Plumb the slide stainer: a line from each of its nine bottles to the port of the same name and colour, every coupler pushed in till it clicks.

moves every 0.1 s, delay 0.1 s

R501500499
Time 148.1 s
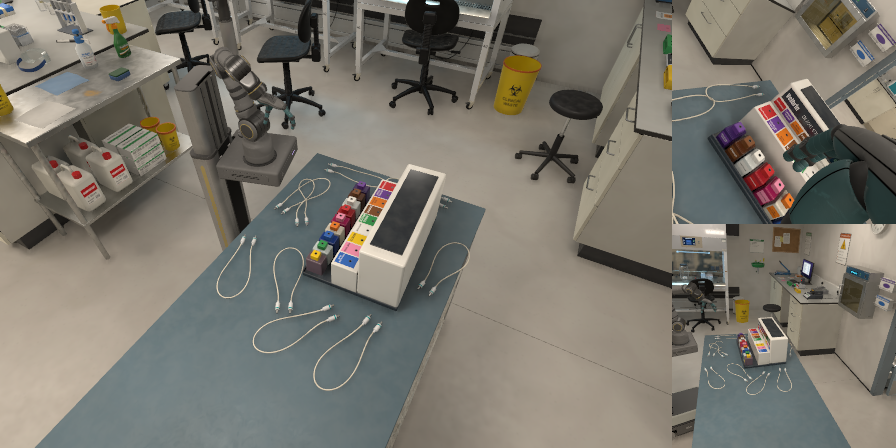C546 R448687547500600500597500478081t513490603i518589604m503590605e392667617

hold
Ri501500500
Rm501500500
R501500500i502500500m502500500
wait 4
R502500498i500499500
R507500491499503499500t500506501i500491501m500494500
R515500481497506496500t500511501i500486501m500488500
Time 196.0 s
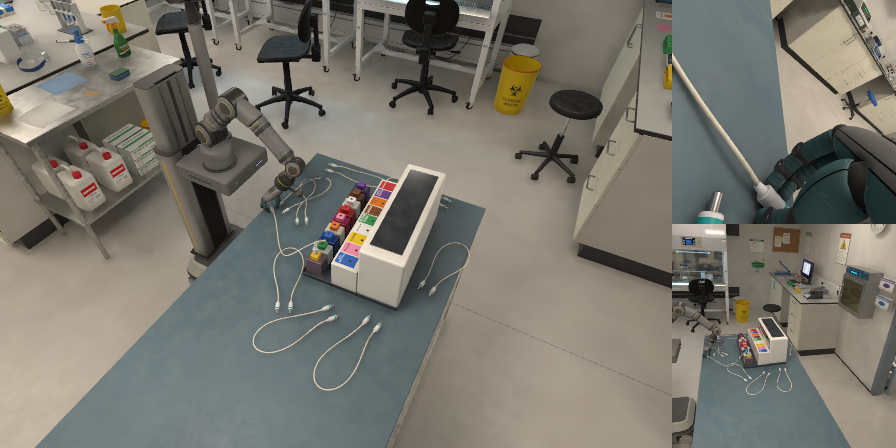C546 R432776536494599514406500465014t513526605i520553605m505553605e405683574

Rt500500499i500495500m500500499
Rt500506498i499498499m500497498
Rt501512496i499496498m500495497
Rt502518494i498494497m499492497
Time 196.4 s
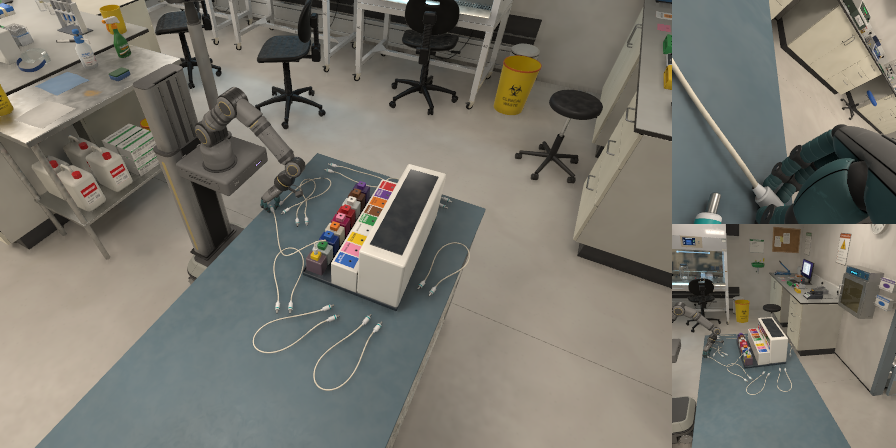C546 R432776536494599514406499465011t512527605i520550606m506551605e405683574

Ri499492497m499492497
hold
R500499499499502499500
R498494497496503497500
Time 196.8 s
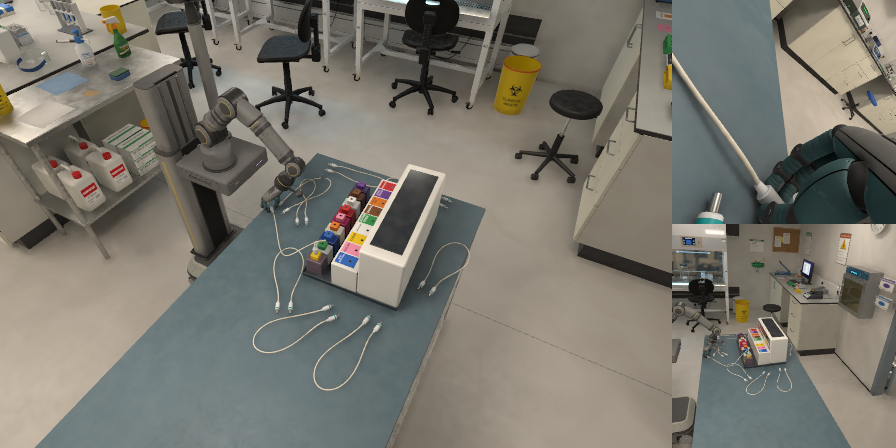C546 R432777536494599514406499465009t513529604i520550605m505550605e405683574

R495485493490506495500
R491474488483510493500
R488465485477514491500
R486459482473516490500
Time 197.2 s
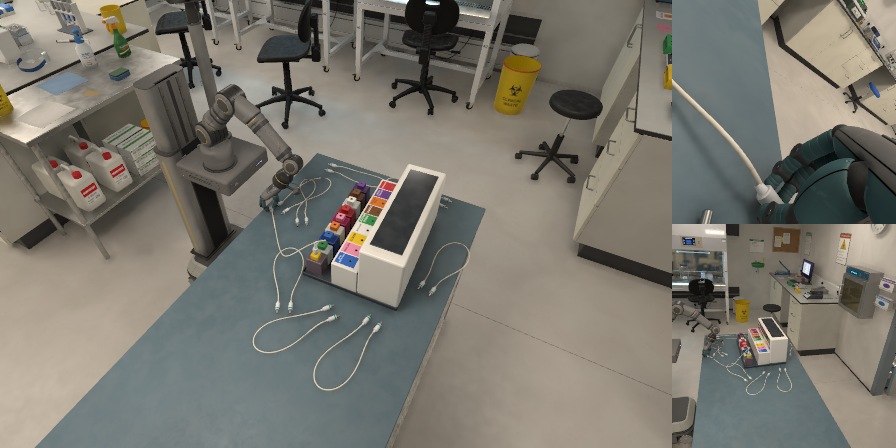C546 R431773534499600506405501470009t513529604i520550605m505550605e402680576

R486456481471517489500
R486454480470518489500
R486455479469518489500
R486455479469519489500
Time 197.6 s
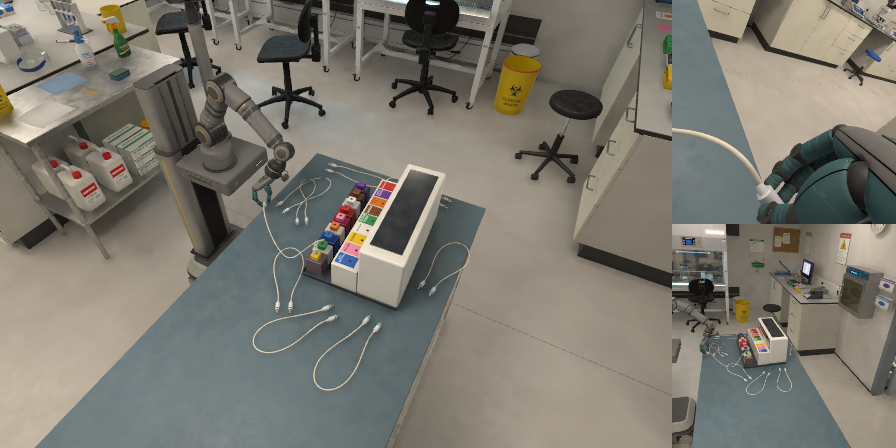C546 R427761528508597479401505485009t513529604i520550605m505550605e394673584

R486456479469518489500
R486456479469518488500
R487457479470518489500
R488459480471517489500
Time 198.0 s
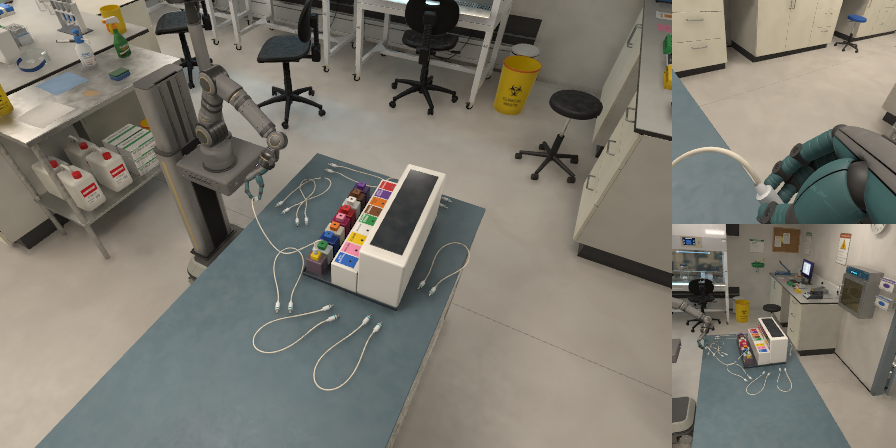C546 R423747520512583445401515502009t513529604i520550605m505550605e388669589

R490465482476515491500
R492473486481511493500
R495483491487507495500
R498491495
